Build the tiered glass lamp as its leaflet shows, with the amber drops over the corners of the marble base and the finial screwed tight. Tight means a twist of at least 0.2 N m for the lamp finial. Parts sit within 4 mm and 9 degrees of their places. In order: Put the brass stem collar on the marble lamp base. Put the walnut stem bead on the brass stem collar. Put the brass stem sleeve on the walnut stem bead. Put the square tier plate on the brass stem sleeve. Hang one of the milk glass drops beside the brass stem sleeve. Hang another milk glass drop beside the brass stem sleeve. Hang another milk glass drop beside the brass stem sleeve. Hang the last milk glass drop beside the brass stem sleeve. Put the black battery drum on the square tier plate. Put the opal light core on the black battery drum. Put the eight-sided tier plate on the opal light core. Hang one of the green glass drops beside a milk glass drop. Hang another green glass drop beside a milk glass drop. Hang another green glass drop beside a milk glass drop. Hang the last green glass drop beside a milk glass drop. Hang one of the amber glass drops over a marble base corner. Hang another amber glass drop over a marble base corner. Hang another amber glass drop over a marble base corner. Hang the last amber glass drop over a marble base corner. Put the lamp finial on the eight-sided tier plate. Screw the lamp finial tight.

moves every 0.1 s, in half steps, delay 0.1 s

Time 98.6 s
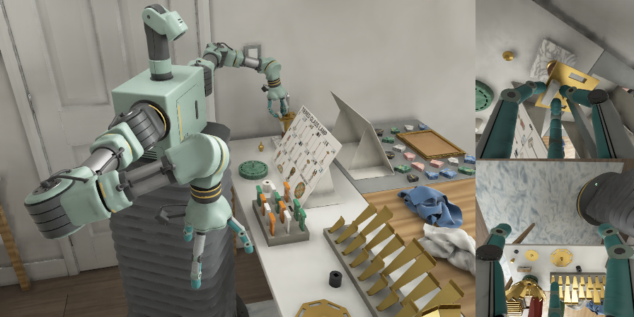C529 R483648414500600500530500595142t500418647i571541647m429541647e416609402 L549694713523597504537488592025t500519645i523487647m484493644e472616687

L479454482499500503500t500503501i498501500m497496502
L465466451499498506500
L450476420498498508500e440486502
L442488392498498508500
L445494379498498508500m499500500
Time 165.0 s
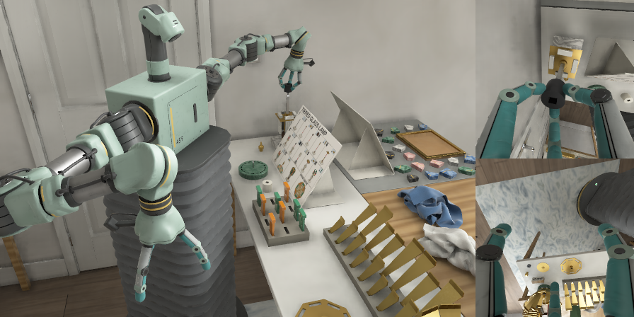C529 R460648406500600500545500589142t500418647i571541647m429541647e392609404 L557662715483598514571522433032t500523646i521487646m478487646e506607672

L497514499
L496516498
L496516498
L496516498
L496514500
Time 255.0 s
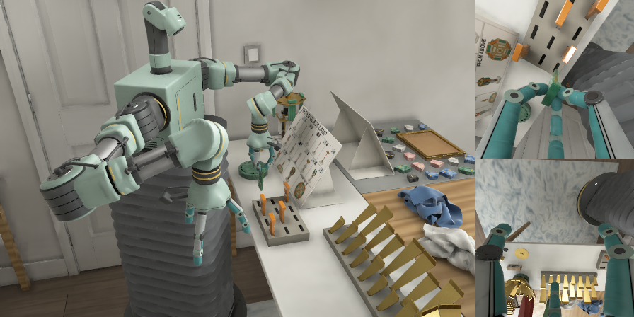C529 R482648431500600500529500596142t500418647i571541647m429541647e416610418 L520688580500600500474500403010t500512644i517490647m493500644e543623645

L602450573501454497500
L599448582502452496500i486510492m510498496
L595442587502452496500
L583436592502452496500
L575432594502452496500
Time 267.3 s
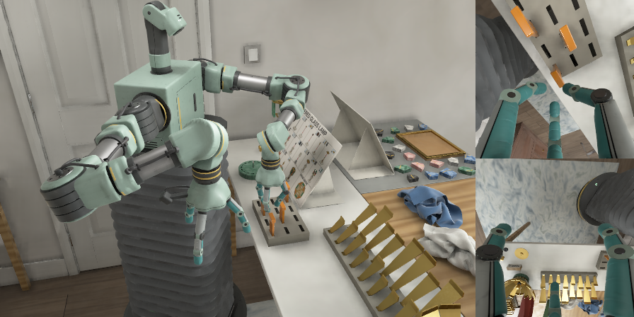C529 R482648431500600500528500596142t500418647i571541647m429541647e416611418 L523701532500600500598500520030t500523646i521488647m480488647e548625595

L499538506
L500560507
L500568507t500497500i496502500m504502500
L499562506t500496500i495503500m504503500
L498546501m504503500
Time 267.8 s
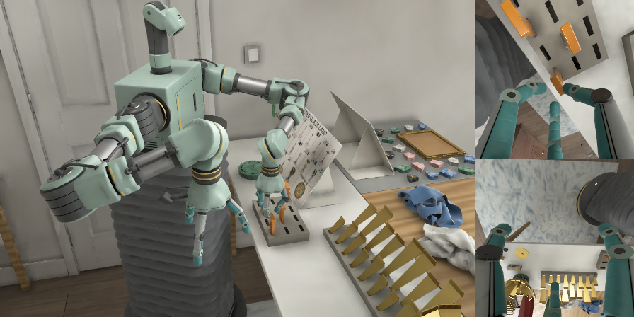C529 R482648431500600500529500596142t500418647i571541647m429541647e416611418 L523712533500600500598500520025t500521646i518490647m482489647e547632595

L498526501i495503500m504503500
Lt500502500i495503500m505503500
Li495503500m501500500
L499502503t500501500i495503499
Li494503499
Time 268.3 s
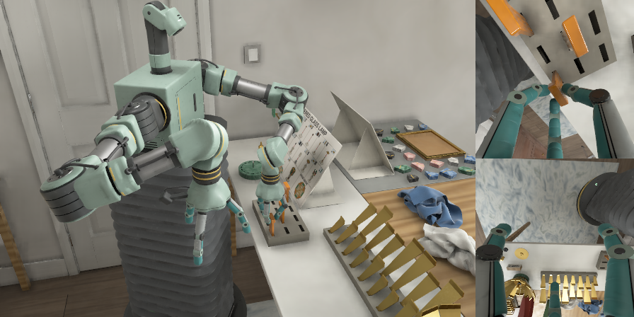C529 R482648431500600500529500596142t500418647i571541647m429541647e416611418 L523715533500600500598500520019t500522646i513492647m486492647e546635595

Lt500497499i497502498m504503498
Lt500492497i493505495m510506495
Lt500488495i490508493m514509493
Lm511507494
Lt500489495m506506496
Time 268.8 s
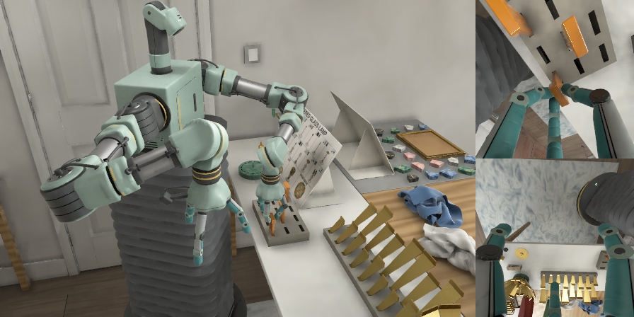C529 R482648431500600500529500596142t500418647i571541647m429541647e416611418 L523715533500600500598500520010t500521646i507494645m493494644e546635595

Lt500488495i494508495m504506497
L498502504
L499502506t500489495i494509495
hold
Li495510495m504507497
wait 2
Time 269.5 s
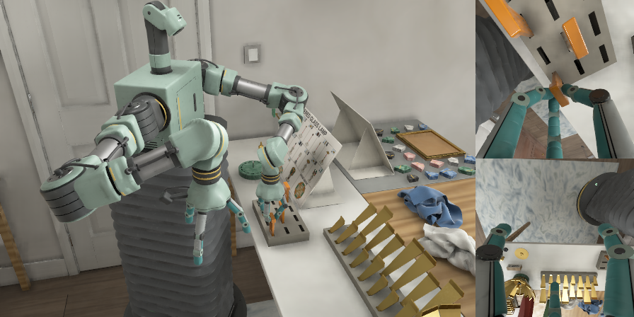C529 R482648431500600500529500596142t500418647i571541647m429541647e416611418 L523715533500600500598500520009t500521646i507495645m493495644e546635596

L499478503i496510496m503507497
L499452503t500490496i490507494m508506495
L499414503e513428501
L499392503
L500382507
L502386515
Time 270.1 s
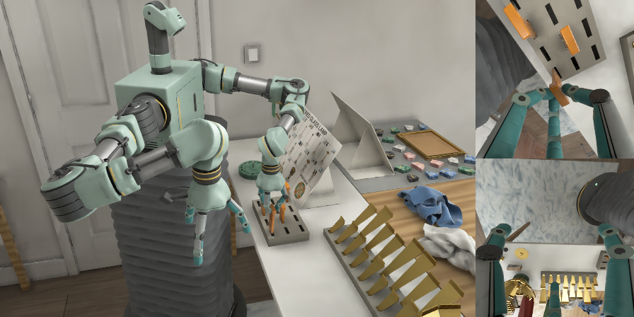C529 R482648431500600500529500596142t500418647i571541647m429541647e416611418 L523701533500600500598500520009t500521646i506495645m493495644e548622597

L511396540500500500500
L520404566
L528416593
L533426609
L535438620
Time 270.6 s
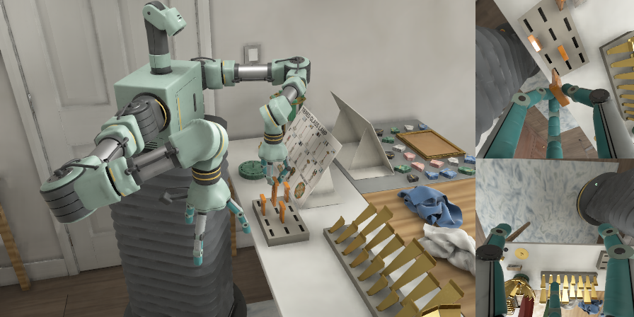C529 R482648431500600500529500596142t500418647i571541647m429541647e416611418 L527679545500600500598500520009t500521646i506495645m493495644e550607613

L537444623
L536452626
L536454626
L537460628
L538460629t500489495i492507494m507506495
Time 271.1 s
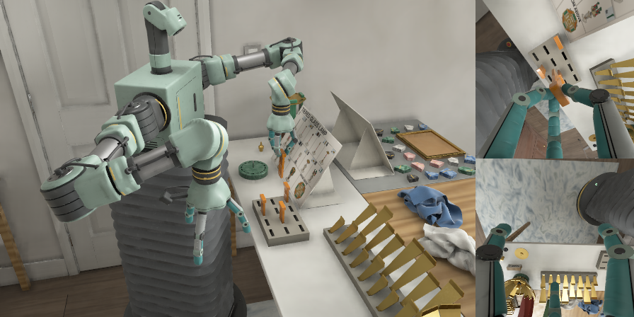C529 R482648431500600500529500596142t500418647i571541647m429541647e415611418 L535668571500600499598500520009t500521646i506495645m493495644e543599643

L539464631
L537464630
L537464630
L535464631e416486604
L535466631
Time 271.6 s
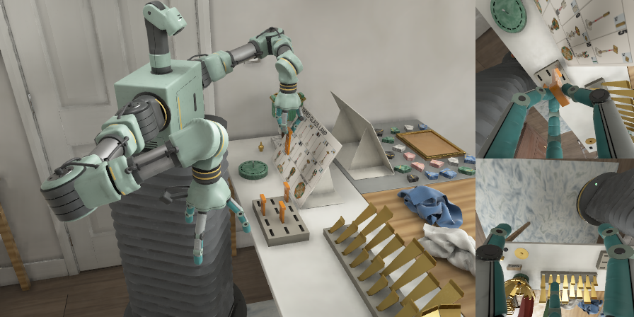C529 R482648431500600500529500596142t500418647i571541647m429541647e416611418 L543659599500600499598500520008t500521646i506495644m493495644e527597670

L534466630
L534466630502496499500
L534466630502490499500
L532466631502478496500
L531464629504468495500
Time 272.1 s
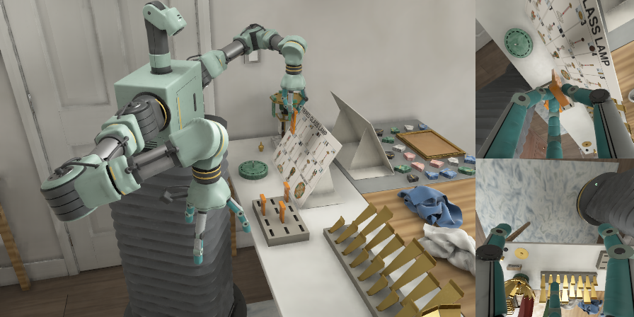C529 R482648431500600500529500596142t500418647i571541647m429541647e416611418 L551652627500600499597500523008t500521646i506495644m493495644e510600686

L529462630504462495500
L528462628504458495500
L527462630504458495500i493508494
L524460629506458494500
L522458630506458494500
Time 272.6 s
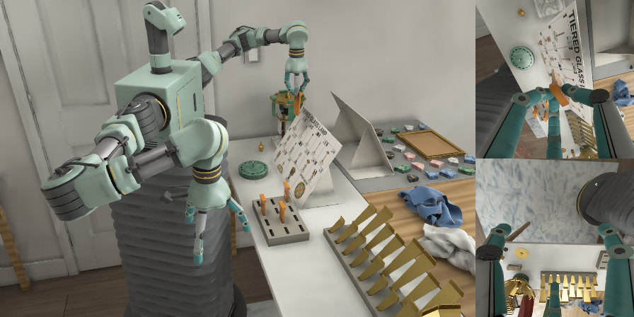C529 R482648431500600500529500596142t500418647i571541647m429541647e416611418 L558644655503600500587497549008t500521646i506495644m494495644e499604694

L518456630507458496500
L515456630507458496500i491507494
L512456632507458496500
L509458631507458496500
L507460632507460496500
